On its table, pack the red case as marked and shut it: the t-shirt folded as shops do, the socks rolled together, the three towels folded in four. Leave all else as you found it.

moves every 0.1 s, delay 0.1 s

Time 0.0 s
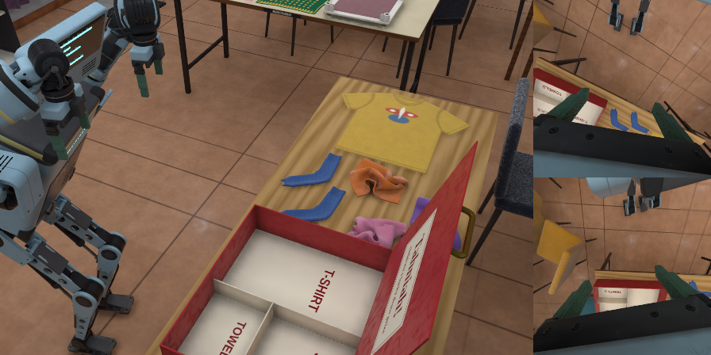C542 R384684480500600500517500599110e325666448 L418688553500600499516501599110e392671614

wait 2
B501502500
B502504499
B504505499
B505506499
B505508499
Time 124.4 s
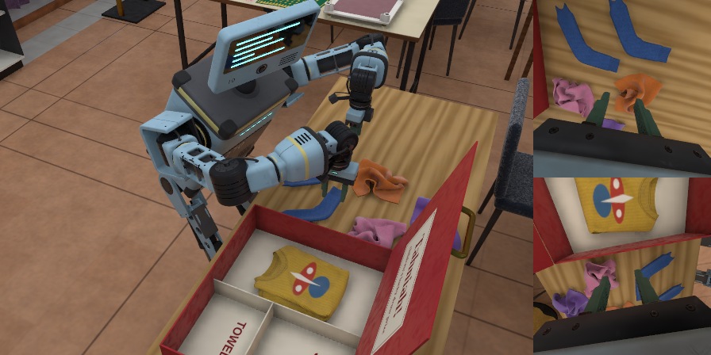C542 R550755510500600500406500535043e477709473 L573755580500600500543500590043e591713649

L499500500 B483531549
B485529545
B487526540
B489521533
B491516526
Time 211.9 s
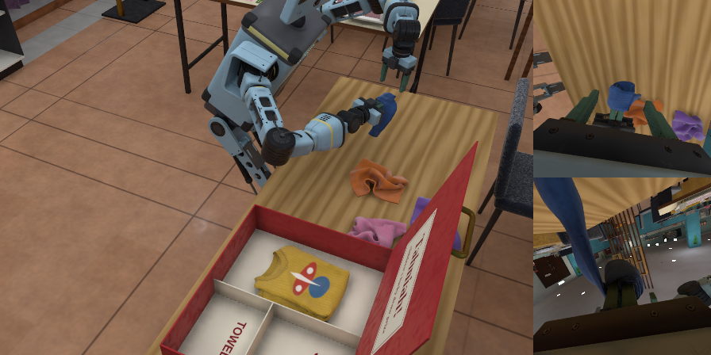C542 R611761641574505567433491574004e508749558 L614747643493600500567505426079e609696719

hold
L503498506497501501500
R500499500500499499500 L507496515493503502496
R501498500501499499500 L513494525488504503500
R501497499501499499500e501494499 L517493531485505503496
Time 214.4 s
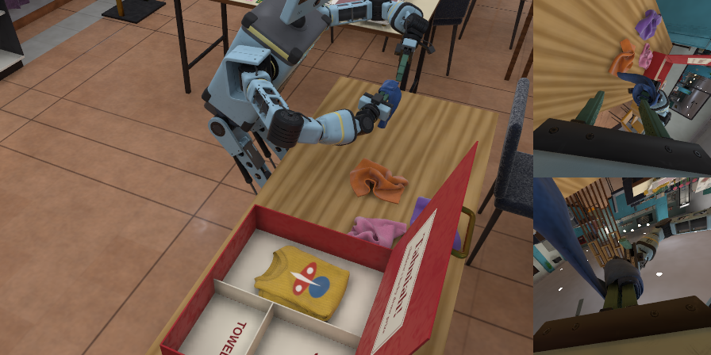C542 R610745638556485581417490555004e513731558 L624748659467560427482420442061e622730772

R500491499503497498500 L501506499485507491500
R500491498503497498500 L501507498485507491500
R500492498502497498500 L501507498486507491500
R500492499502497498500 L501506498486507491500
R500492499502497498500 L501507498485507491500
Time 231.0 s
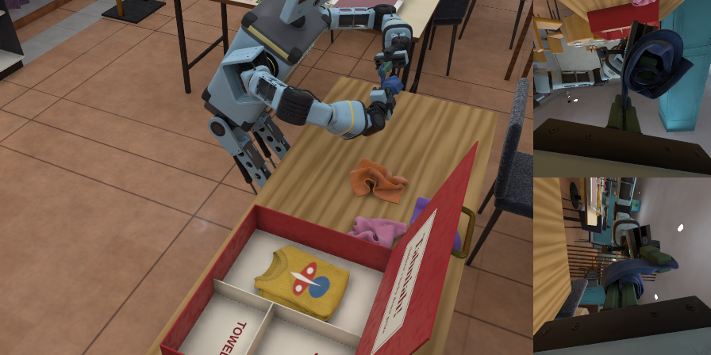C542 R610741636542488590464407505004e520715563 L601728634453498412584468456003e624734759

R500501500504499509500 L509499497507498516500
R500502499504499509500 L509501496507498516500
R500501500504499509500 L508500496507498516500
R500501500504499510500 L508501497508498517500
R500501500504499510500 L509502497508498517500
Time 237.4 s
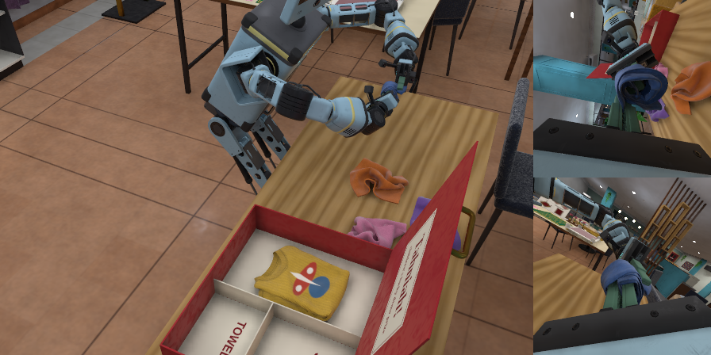C542 R610745636543499590566432468004e520711564 L618743629470500405498600501003e624727756

R500499500507500513500 L500507500504500507500
R500499500508500513500e500500500 L500507500504500507500
R501499500507500512500e498504498 L499506501504500507500
R501499499506500510500 L499505500503500506500
R500499499504501507500 L499504500502501504510
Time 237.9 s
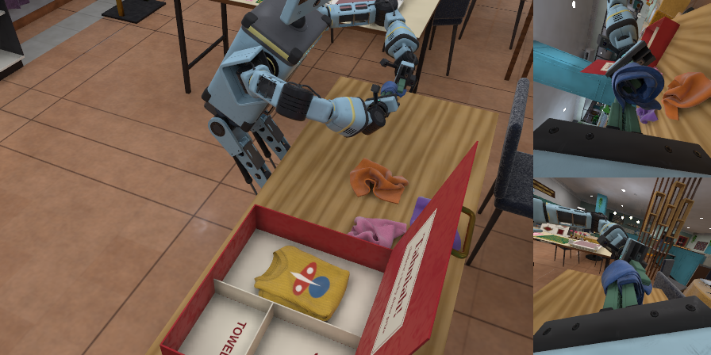C542 R610745636543500590580454462004e520711564 L618746629470502405485599507003e624725755

R500499500502501503500 L499503501501501501506
L499502501501500500500
hold
R500500500 L499499500500500500506
L500498499
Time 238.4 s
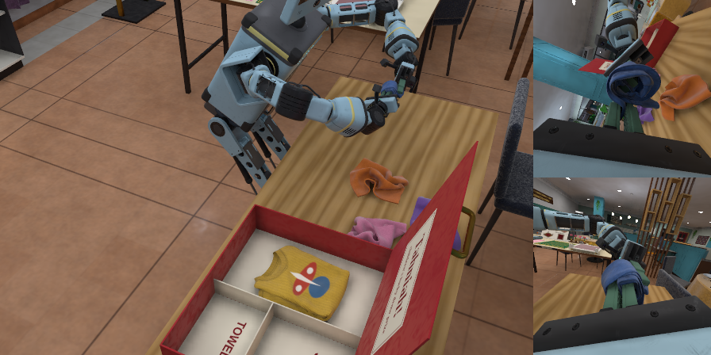C542 R610744636543499590582459460004e519711564 L618747629470503405483598509008e624725755

L500496499
L500497500
L500499501
L501500504
L503500508
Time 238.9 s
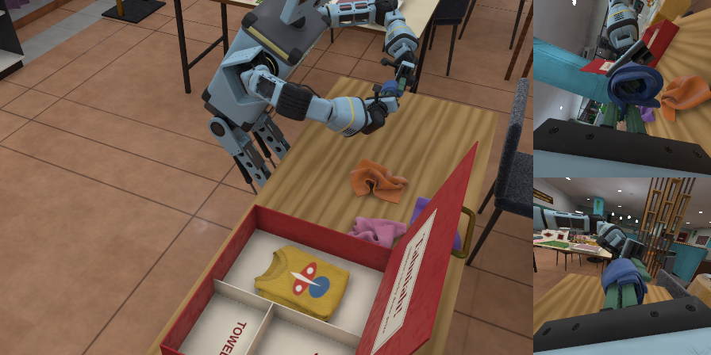C542 R610744636543499590582459460004e519711564 L618746629470503405483598509014e624724755

L505500513
L506499517
L506499519
L507499520
L507500519
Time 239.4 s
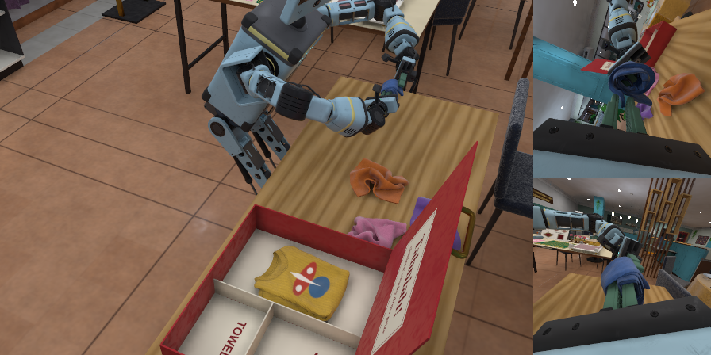C542 R610744636543499590582459460004e519711564 L621745637470503405483598509014e624723761

L506499516
L504500511
L502500507
L501500503e500496501
L501500501
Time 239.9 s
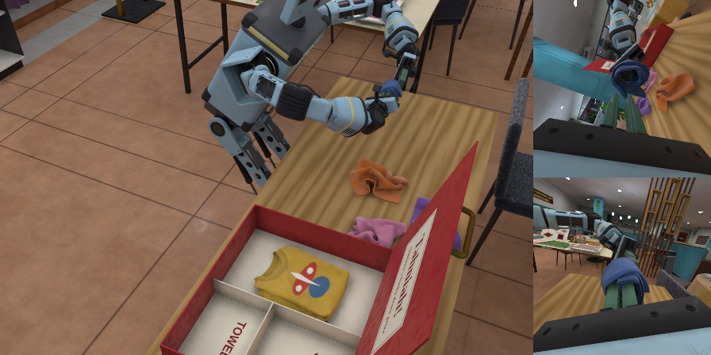C542 R610744636543499590582459460004e519711564 L623745644470503405483598509014e622722768

hold
hold
hold
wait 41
L500500501501502497503
L500500502501503493508
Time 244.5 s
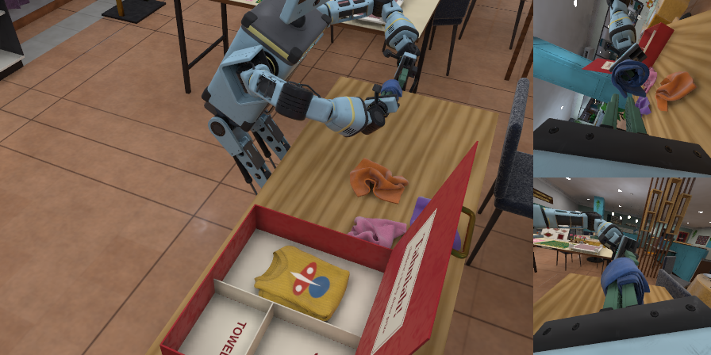C542 R610744636543499590582459460004e519711564 L623745644470503405483598509014e622721768

L500499503501504488500
L500501504502506485505
L500500504502506484500
L500500504502506483505
L499500504502507483500
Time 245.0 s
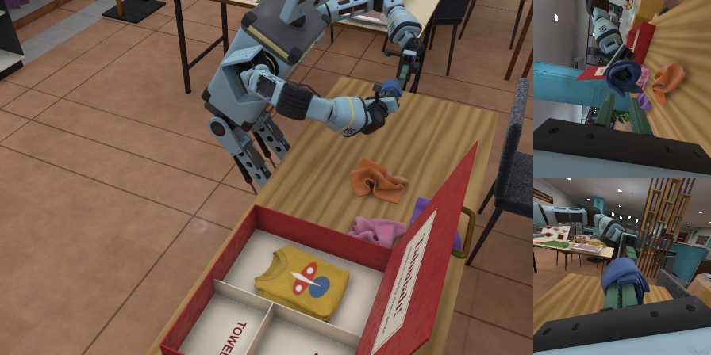C542 R610744636543499590582459460004e519711564 L623745646464514408506599512027e621714766

L500500504502507483506
L500501503502506483500
L499500503502506484505
L498500503502506484500
L499500502501506483505
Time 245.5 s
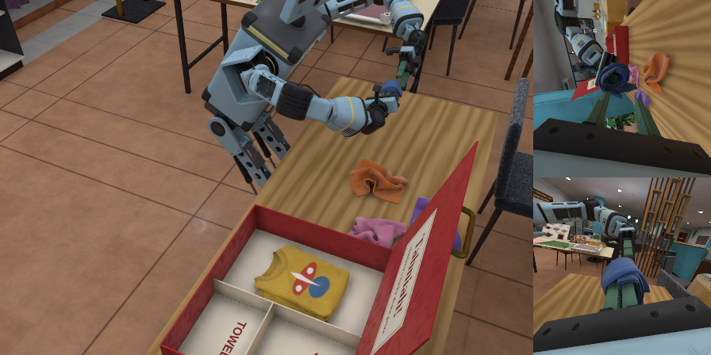C542 R610744636543499590582459460004e520711564 L623745648459530414539591514043e619705764

L499501502502507483500
L499501502502507484505
L498500501503507484500
L498501501504508485506
L497500501504509486500
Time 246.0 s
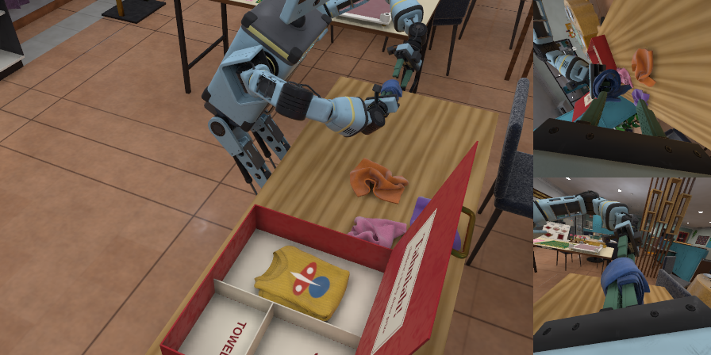C542 R610745636543499590582459460004e520711564 L622746649461547421567574511053e616697761

L498502501505510486505e496492490
L498502501505510486500
L497502500505510487506e496493490
L497501500505510486500e497494489
L497503500506511486505e497495489
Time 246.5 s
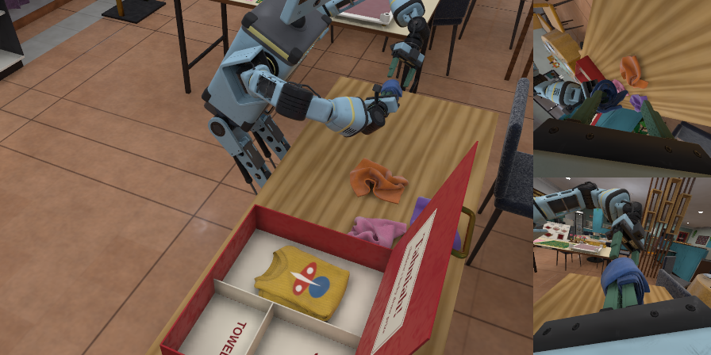C542 R610744636543499590582459460004e519711564 L620746650462564433585553502070e614692755

L497503500506511487500
L497503500505510487506e496493489
L497503500505510486500e497495491
L497504500505510486505e497496490
L498504499505510487500e495494488
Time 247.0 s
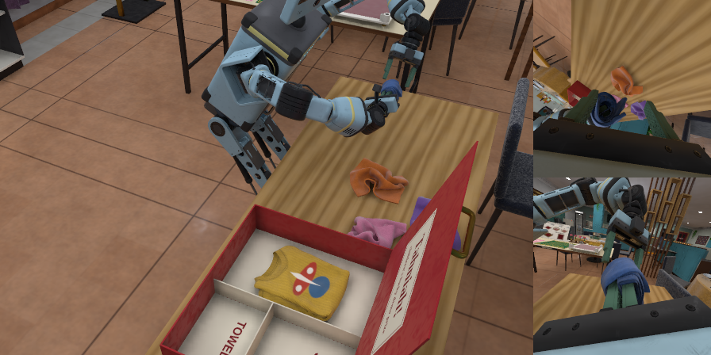C542 R610744636543499590582459460004e519711564 L619748650469580448595529488081e612689749

L497503499506510487505e495494488
L497503499507510487500
L498504498507510487500e494495484
L498505497510508489500e494497480
L497505497513507491500e492496474
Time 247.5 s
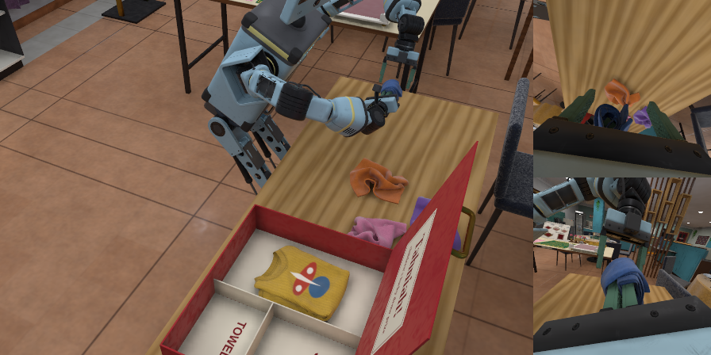C542 R610744636543499590582459460004e519711564 L618750649482592464596508472091e609686742

L496505495514507491500e489496469
L496507494514507491500e489499468
L496506493514506491500e490503468
L496504492513506492500
L494505489509504494500
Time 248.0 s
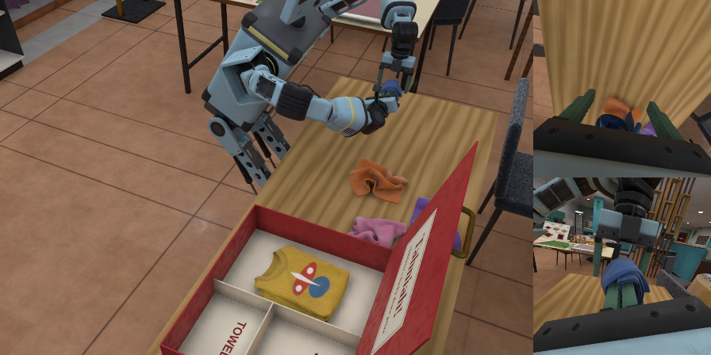C542 R610744636543499590582459460004e519711564 L616753646495599491592501460091e604685726

L492503486504502497500
L493502487
L495501489
L497500493500500500500
hold
